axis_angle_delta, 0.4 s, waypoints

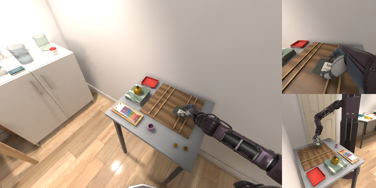R 472 -305 841, 51 50 -70, 70 -71 0, 27, tips 13 10 105, 13 62 105, 5 37 55, -8 34 49, -18 33 44. Base. Head -10 47. Camera 128 -17 1387, 68 -12 -73, -17 -99 0

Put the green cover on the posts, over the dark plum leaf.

position: 2.6 9.3 0.1; rotation: 0.29 0.41 -0.87 0.2; gripper: 1.3; thumb: 0.0 0.8 0.0; index: 0.1 -0.7 -0.1; middle: 0.0 0.0 0.1; ring: -0.1 0.2 0.0; little: 0.0 0.0 0.1
base: 0.0 0.0 -0.1
